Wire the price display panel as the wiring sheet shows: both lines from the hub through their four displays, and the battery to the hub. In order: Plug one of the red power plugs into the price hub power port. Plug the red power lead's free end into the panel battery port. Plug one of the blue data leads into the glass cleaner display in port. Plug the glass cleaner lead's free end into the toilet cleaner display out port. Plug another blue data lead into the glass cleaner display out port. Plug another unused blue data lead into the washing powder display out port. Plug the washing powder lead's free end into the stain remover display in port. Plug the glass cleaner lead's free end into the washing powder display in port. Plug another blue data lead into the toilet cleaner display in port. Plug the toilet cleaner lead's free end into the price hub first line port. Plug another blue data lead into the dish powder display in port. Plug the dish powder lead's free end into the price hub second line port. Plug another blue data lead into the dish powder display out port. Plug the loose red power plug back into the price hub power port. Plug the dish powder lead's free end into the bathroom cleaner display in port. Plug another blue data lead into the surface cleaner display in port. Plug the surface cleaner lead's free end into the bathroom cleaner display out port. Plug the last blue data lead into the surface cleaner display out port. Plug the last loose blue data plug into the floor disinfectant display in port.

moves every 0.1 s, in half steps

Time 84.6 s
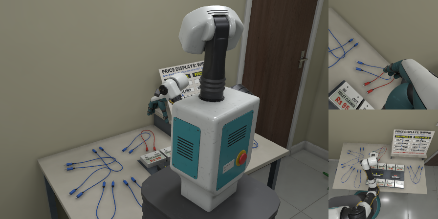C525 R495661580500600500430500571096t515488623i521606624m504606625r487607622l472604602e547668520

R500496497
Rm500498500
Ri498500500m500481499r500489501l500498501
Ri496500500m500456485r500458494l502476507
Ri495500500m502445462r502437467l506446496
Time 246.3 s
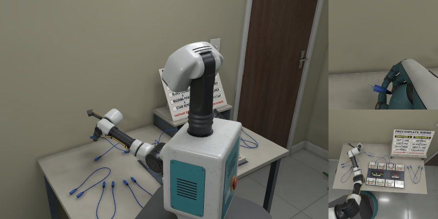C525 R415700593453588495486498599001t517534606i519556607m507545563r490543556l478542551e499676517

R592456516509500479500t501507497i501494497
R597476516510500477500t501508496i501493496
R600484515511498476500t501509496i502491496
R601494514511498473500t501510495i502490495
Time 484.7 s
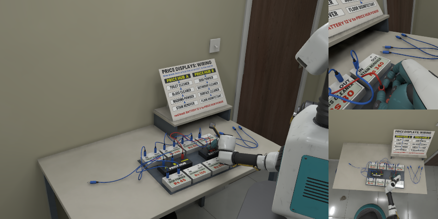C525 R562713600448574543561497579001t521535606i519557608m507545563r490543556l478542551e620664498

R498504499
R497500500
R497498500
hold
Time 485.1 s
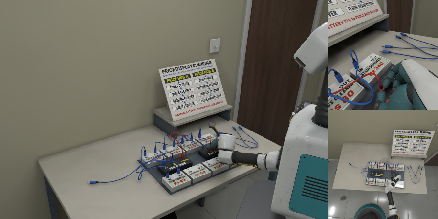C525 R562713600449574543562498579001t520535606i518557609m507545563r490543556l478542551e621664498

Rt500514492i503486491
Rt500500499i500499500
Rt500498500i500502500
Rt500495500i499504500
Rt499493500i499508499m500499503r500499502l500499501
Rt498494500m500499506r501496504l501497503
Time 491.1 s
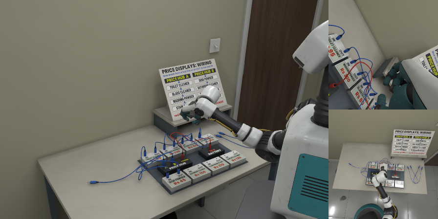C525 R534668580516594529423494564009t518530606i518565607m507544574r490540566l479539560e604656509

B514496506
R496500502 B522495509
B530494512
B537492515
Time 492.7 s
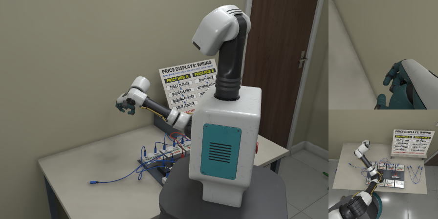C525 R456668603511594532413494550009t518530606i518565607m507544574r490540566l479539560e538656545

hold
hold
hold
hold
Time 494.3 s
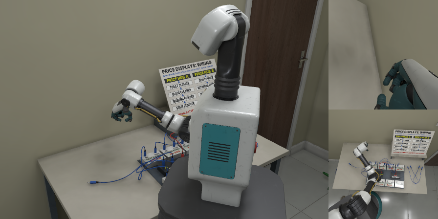C525 R453678597520593530404512525009t518530606i518565607m507544574r490540566l479539560e531658542

R489532469494466485500
R489530466493466487500
R489528466493466487500
R487524464493464489500
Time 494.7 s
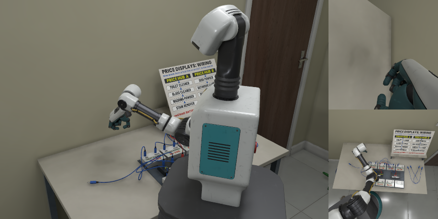C525 R451684592522593531403522504009t518530606i518565607m507544574r490540566l479539560e527659539

R488522463492464491500
R487522462492464491500
R487520462493464492500
R484518462494464495500
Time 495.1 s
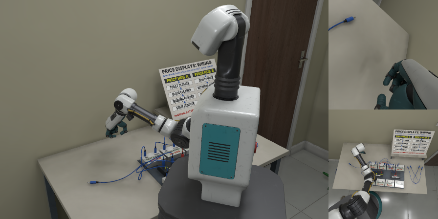C525 R448690584521593531407529477009t518530606i518565607m507544574r490540566l479539560e523659537

R485516460492464497500
R485516460491464498500
R484516459493464499500
R484514459493464499500
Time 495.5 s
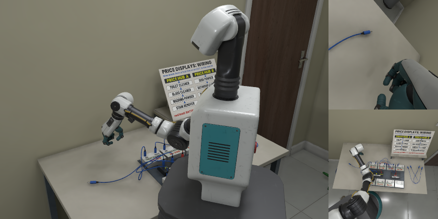C525 R443695576513594531419529449009t518530606i518565607m507544574r490540566l479539560e519660534

R484512459492462501500
R484510459493462502500
R485510458493464502500
R482508455493464505500
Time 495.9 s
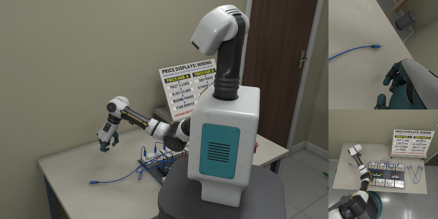C525 R439698567504596529435525428009t518530606i518565607m507544574r490540566l479539560e515660531

R482508458492464507500
R482508458491464508500
R482508455491464508500
R482506455493464509500
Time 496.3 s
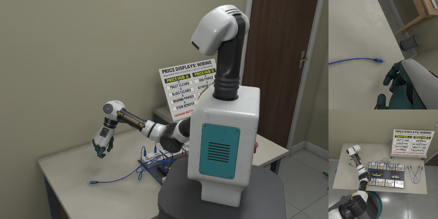C525 R435701558492597523456517412009t518530606i518565607m507544574r490540566l479539560e512659529

R482506455493466509500
R480506454491466511500
R482506452490464513500
R482504452492464514500
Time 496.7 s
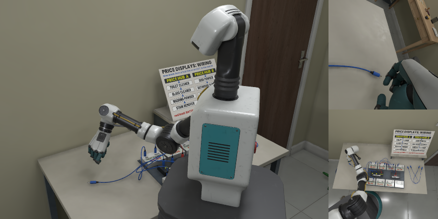C525 R431702550482597515475510404009t518530606i518565607m507544574r490540566l479539560e508659526

R483506454492468514500
R482508455492470514500
R482512458492472514500
R486518466493478512500
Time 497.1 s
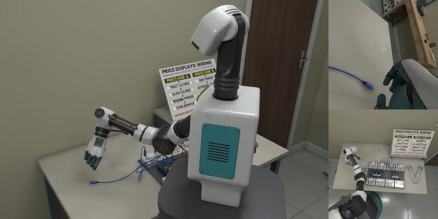C525 R426705540469595502500502400009t518530606i518565607m507544574r490540566l479539560e504658523

R491522473495484509500
R497514485498492506500
hold
R501498498500500500500
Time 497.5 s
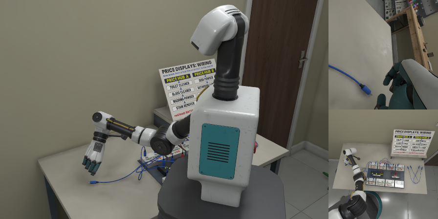C525 R424708536464593497508500400009t518530606i518565607m507544574r490540566l479539560e503658521

hold
hold
hold
R501502496501500508500
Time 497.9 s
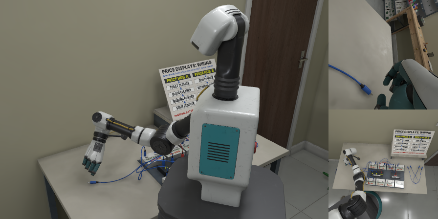C525 R424709536464593497508500400009t518530606i518565607m507544574r490540566l479539560e503658521

R502508494499500517500
R506514492498500522500
R503516492499500524500
R503522492499500527500
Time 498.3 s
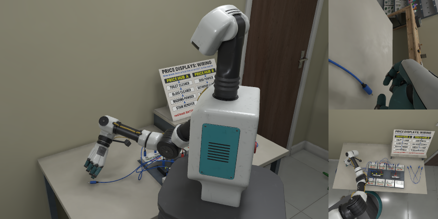C525 R424712535450586496508500400009t518530606i518565607m507544574r490540566l479539560e509662522

R503524492499500527500
R502524494499500524500
R502526494500500520500
R502528497500500513500
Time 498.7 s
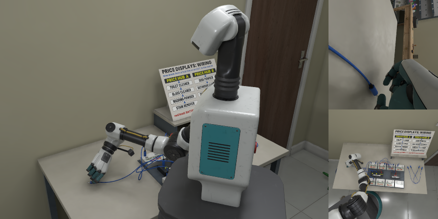C525 R423718534437577496508501400009t518530606i518565607m507544574r490540566l479539560e516666522

R502528497
R501522496
R501514496
R501508498
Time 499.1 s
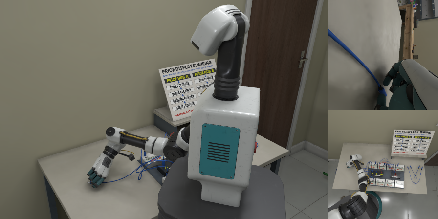C525 R423722534436577496508500400009t518530606i518565607m507544574r490540566l479539560e516666521

R501506498
hold
Rt500500501i500500501
R501502498
Rt500504501i500496501
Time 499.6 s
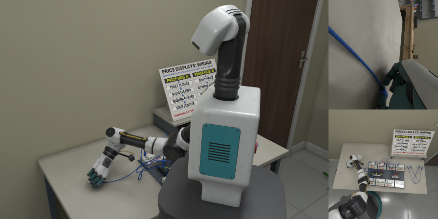C525 R423723534436576496508501400009t517530606i518564607m507544574r490540566l479539560e515666521

hold
Rt501504500i501496501
Ri501495501
hold
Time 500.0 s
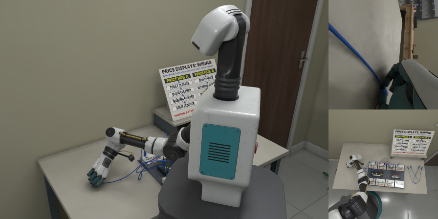C525 R423723534436576495508500400003t517534606i518560608m507544574r490540566l479539560e515666521

Ri500495500
Rt500501498i500497498r500500499l500500499
Rt501506496i501494496m500500497r500500497l500500497
R503502500t501510494i502491494
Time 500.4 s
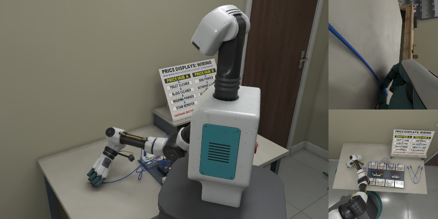C525 R423723534436576495508500400002t517534606i518558607m507544574r490540565l479539559e515665521

R504494498m500500497r500500497l501500497
R504484498t501511495i502490495m500500497r500500497
R501470498t501509496i502491496m500500497r500500497l501501498
R501458498t501505498i501494498m500500497r500500497l500500498
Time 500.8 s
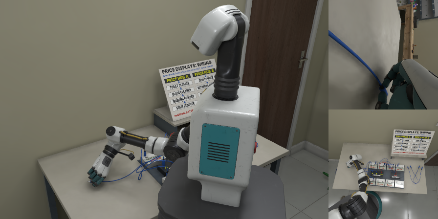C525 R423721534436577496508501400001t518535606i519558607m507544569r490540561l479540555e516666521

R501448498t500504498i500496498m500500497r500500497l500500498
R502444497m500500497l500500498
R500462497m500500497r500501498l500501498
R501484498m500500497
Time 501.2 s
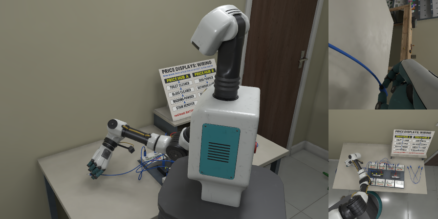C525 R423712534436577496507501400001t518534606i518558607m507544566r491540558l479540553e518666523

hold
R501496498m500501499r499501499l500501499
hold
hold
R499472504500502500500r500501499
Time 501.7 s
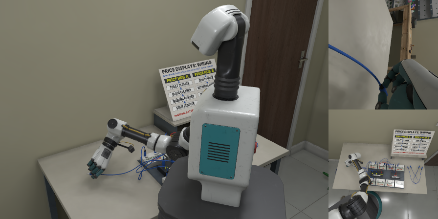C525 R423711534436577496508501400002t518534606i518558607m507545563r490541557l478542551e518666523

R497446513501506498500
R497422526502516494500
R501414534503526490500
R507418536501532488500
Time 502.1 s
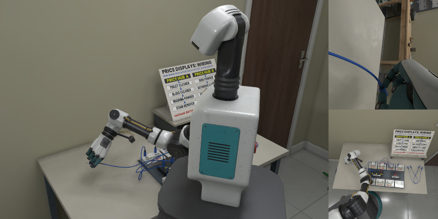C525 R423698540439579503497502400002t517534606i518558607m507545563r490542556l478542551e520665527

R511432531500534487500
R515450527500536487500t501505498i501495498r500501500
R516460525500536487500
R520468520497536488500
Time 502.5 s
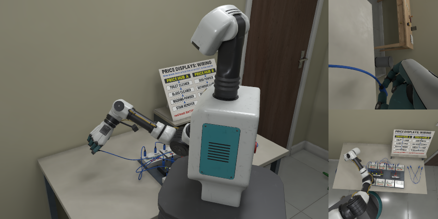C525 R426687547449585517472503404002t518534606i519558608m507545563r490543556l478542551e523664530

R520474516496536489500i501496498
R521480512495538491500
R520482510493538492500
R521486509495536493500
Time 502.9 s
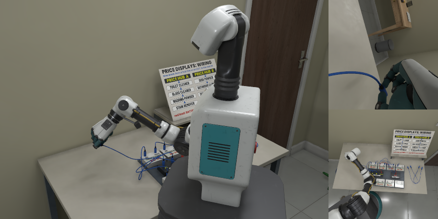C525 R431683551462589526448502415002t518534606i519558608m507545563r490543556l478542551e527665531

R522490507495536493500
R523492503492538494500
R523494503491538495500
R524496501491536498500
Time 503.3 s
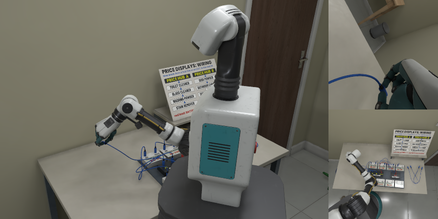C525 R436682552473592530427501432002t518534606i519558608m507545563r490543556l478542551e532667530

R526498500491536498500
R525500497491536498500
R525500497490538500500
R525500497489536501500
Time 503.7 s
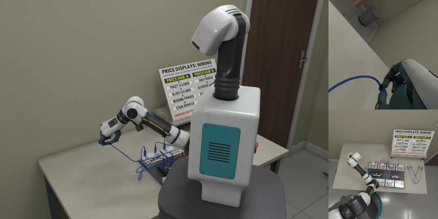C525 R441682553482594529412497454002t518534606i519558608m507545563r490543556l478542551e538669528

R527502495489536501500
R528504494489536501500
R529504492488536503500
R531504494489536504500
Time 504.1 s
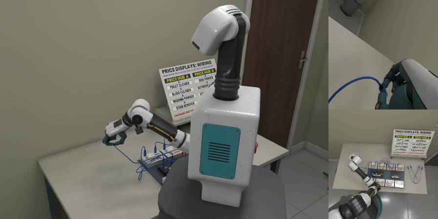C525 R446684552487596525403493475002t518534606i519558608m507545563r490543556l478542551e545671526

R531504494489536504500
R529504492488536506500
R531504494488536506500
R532504492487536507500
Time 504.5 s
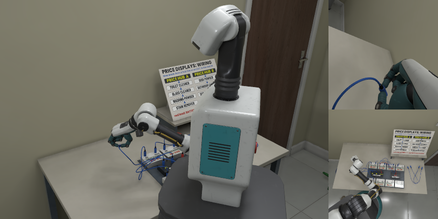C525 R454685551489598519401488505002t518534606i519558608m507545563r490543556l478542551e552673522

R532504492487534507500
R533504490488534509500
R535504492488534509500
R535506492488536509500
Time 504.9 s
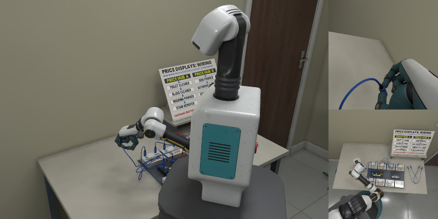C525 R461686549487598512406484531002t518534606i519558608m507545563r490543556l478542551e561674518

R535504492487534510500
R536502493489534511500
R538502494489534511500
R538502494489534511500
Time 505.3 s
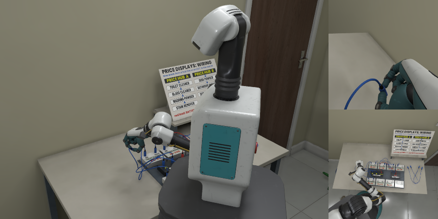C525 R468688548481598507419480555002t518534606i519558608m507545563r490543556l478542551e570674514

R536502493487534513500t500504498
R539502493487534513500
R541500494487534513500
R541500494490534513500t501505498i501494497
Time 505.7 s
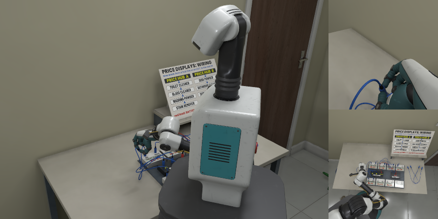C525 R476688547473596504437480575002t518534606i519558608m507545563r490543556l478542551e579672509

R542500495490534513500
R542500495489534514500
R541498497490534515500
R542498498492534517500
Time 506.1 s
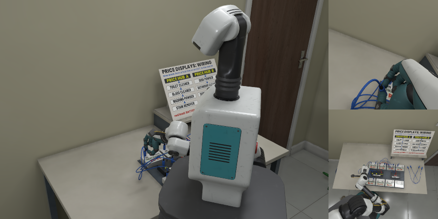C525 R484688546465594504457480588002t518534606i519557608m507545563r490543556l478542551e588669504

R542498498493532515500
R545498497492532517500
R545498497492534517500
R545500497492534517500
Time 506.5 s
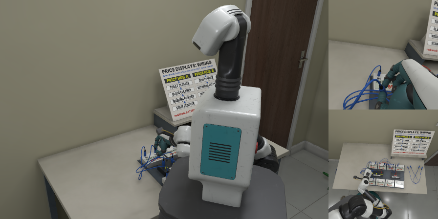C525 R495688547454589509484482597002t518534606i519557608m507545563r490543556l478542551e597664499

R544500499494534518500
R546500500495534516500
R547500502496534518500
R547500502498532519500
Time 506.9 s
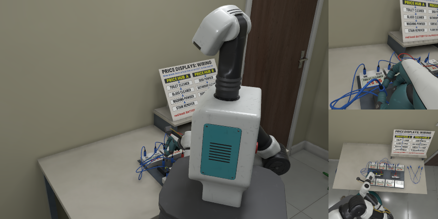C525 R504688547448584516508485599002t518534606i519557608m507545563r490543556l478542551e605659494

R548504500497532520500
R548506500497532520500
R550510501500534520500
R550516504501534518500
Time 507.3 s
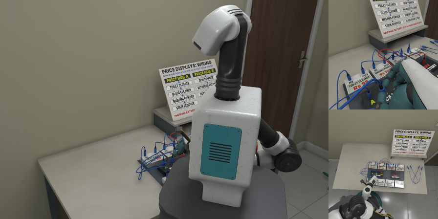C525 R516689548441575530535491593002t518534606i519557608m507545563r490543556l478542551e611653490

R550522504501532518500
R549532506501530518500
R546542506502528517500
R533548506503522512500
